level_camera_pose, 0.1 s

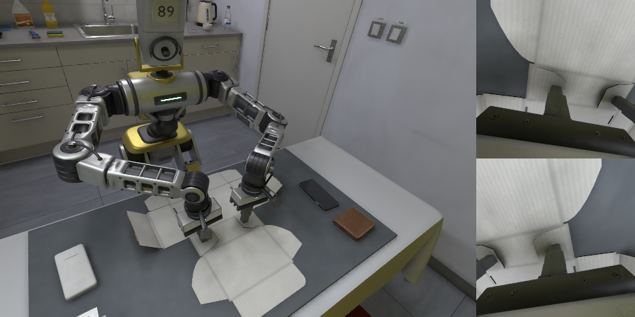R -50 633 465, 9 99 6, -84 10 -53, 0. L 72 630 542, -8 99 -6, -84 -10 -54, 0. Base. Camera 1412, 5 59 80, 100 -8 0
R488658366509599506416510447000 L518658385492599494416490446000 B500500500

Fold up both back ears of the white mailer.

R488655366509599506416510447000 L518655386492599494416490446000
